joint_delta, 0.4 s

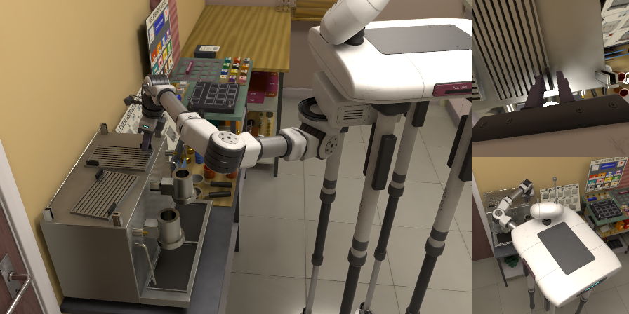R joints -35 104 81 101 86 87 -53, 764 -164 370, 25 -6 -97, -26 -96 0, 23. Torso joints 687. Base. Camera 651 1141 1211, -11 -81 -57, -99 14 0

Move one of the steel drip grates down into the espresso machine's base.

R499499501502501499499477 B500500500
